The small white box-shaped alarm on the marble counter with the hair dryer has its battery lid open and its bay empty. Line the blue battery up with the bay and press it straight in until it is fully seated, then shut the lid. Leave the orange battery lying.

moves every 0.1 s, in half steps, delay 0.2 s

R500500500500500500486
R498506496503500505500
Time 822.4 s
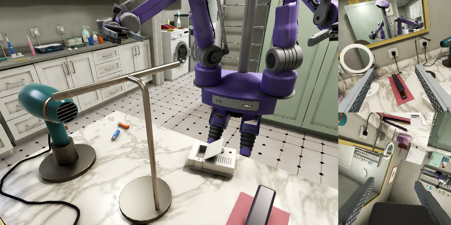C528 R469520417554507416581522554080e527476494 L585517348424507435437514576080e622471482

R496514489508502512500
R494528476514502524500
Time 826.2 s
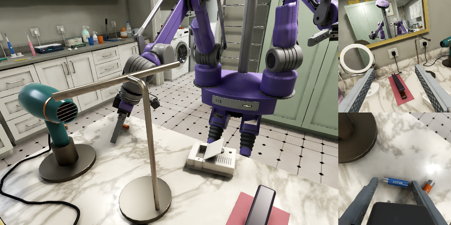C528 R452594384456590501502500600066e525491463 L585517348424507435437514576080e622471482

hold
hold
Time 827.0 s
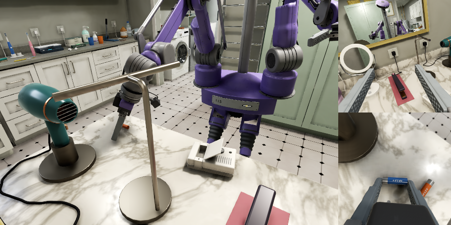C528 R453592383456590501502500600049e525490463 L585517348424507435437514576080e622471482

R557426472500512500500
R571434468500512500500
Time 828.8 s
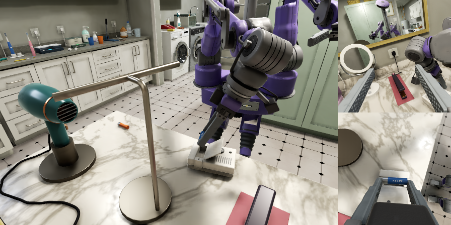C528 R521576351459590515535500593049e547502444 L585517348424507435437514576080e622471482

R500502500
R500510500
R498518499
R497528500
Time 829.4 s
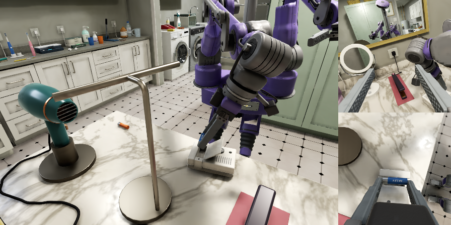C528 R521578351459590515535500594049e547503444 L585517348424507435437514576080e622471482

R500524500
R500518500
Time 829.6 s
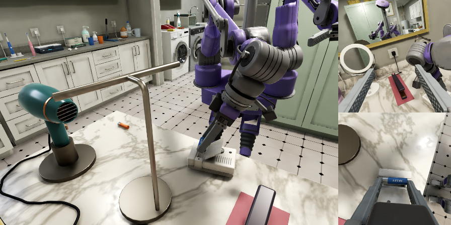C528 R521582351459590515535500594049e547504443 L585517348424507435437514576080e622471482

R500518500
R500514500
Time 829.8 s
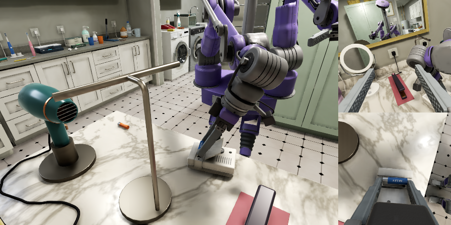C528 R521585351459590515535500594049e547504443 L585517348424507435437514576080e622471482

R498514499
R498514499501500498500
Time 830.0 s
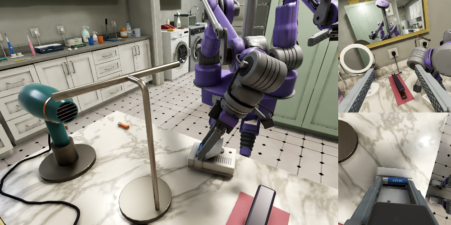C528 R521586351459590515535500594049e547505442 L585517348424507435437514576080e622471482

hold
hold
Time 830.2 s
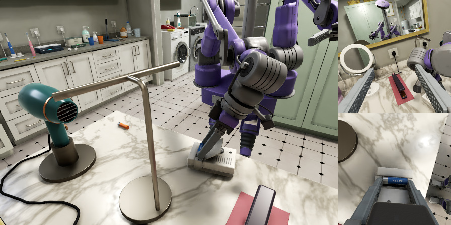C528 R521586351458590516535500594049e547505442 L585517348424507435437514576080e622471482

R500508500500500500510
R500502500500500500509
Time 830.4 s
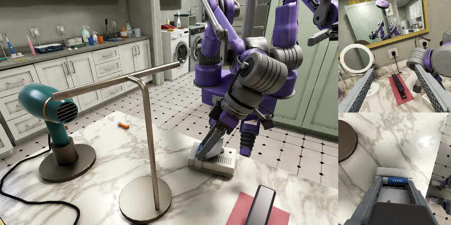C528 R521586351458590516535500594049e547505442 L585517348424507435437514576080e622471482

R500500500
R499500502
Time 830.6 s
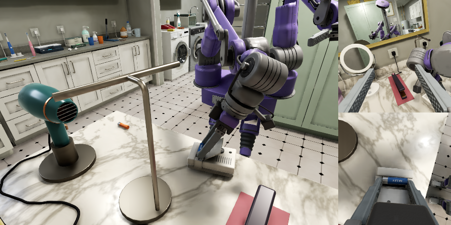C528 R521586351458589516535500594050e547505442 L585517348424507435437514576080e622471482

hold
hold
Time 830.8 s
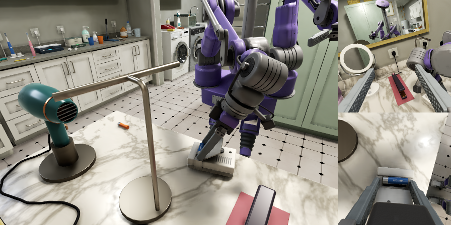C528 R521586351458589516535500594058e547505442 L585517348424507435437514576080e622471482

R500494500495500493500
R500490500492498485500
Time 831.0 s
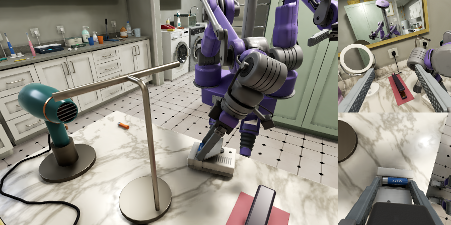C528 R521586351458590516535500594058e547505442 L585517348424507435437514576080e622471482

R500484500483498473500
R498482499477498465462
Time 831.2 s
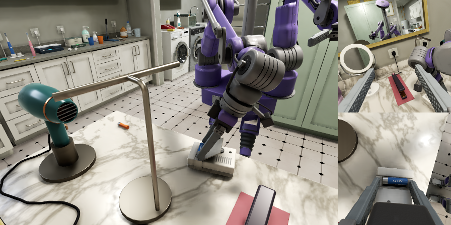C528 R521586351461591514535501594058e547504443 L585517348424507435437514576080e622471482

R497486497477498462500
R498492496478498466500
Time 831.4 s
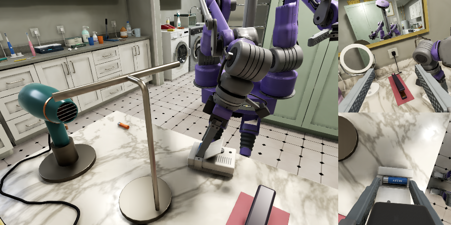C528 R521584351472596507535504594058e545500446 L585517348424507435437514576080e622471482

R497498495483498473500
R497502495487498479482
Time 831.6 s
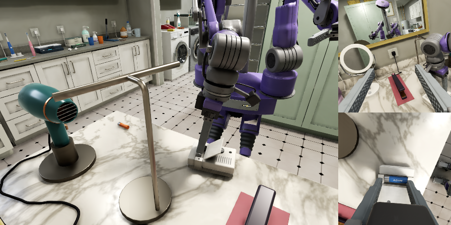C528 R520582351485599498535507594041e542496451 L585517348424507435437514576080e622471482

R497504495492500488500
hold
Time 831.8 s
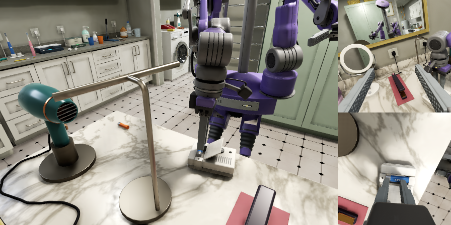C528 R520582350494600492535509593016e540493454 L585517348424507435437514576080e622471482

R501506498
R502512501500498500500
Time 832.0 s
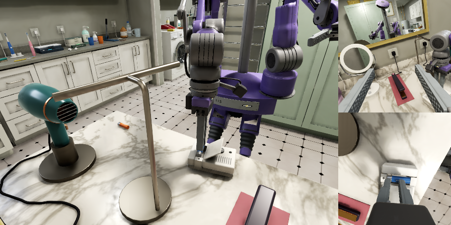C528 R520583350498599490535510593016e538493455 L585517348424507435437514576080e622471482

R502516501
R500520500
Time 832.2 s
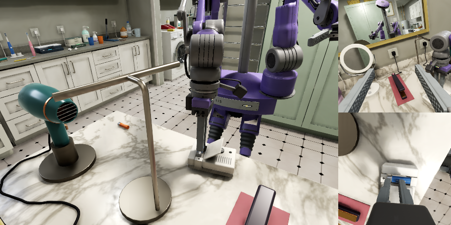C528 R520583350498599490535510593016e538493455 L585517348424507435437514576080e622471482

R500524500
R498530499
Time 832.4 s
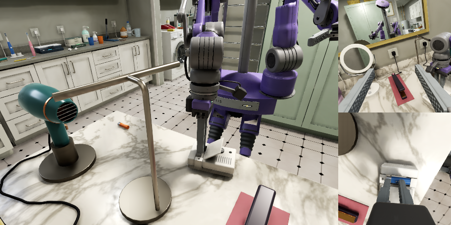C528 R520585350498599490534510593016e538493454 L585517348424507435437514576080e622471482

R497532497
R498532499
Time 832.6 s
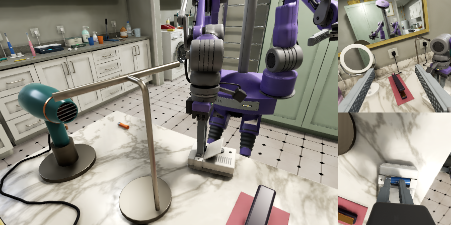C528 R520586350498599490534510593016e538493454 L585517348424507435437514576080e622471482

R498528499
R498530499
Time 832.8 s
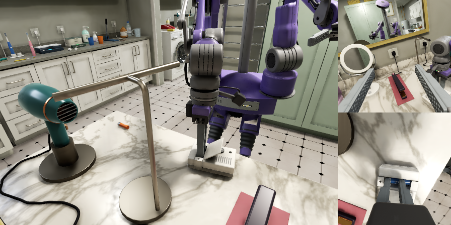C528 R520589350498599490534510593015e538494453 L585517348424507435437514576080e622471482

hold
hold
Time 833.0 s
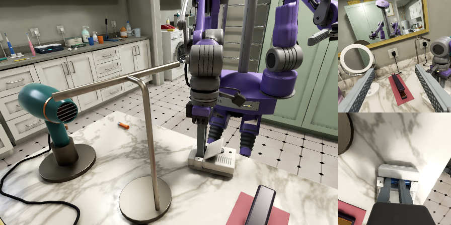C528 R520589350498599490534510593015e538494453 L585517349424507435437514576080e622471482

R498530499
hold
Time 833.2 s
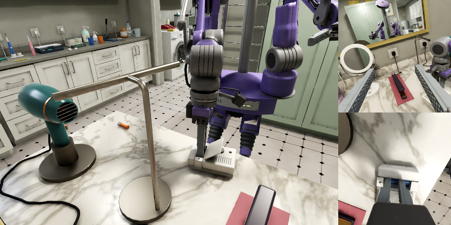C528 R520589350498600490534510593014e538494453 L585517349424507435437514576080e622471482

hold
R498532499
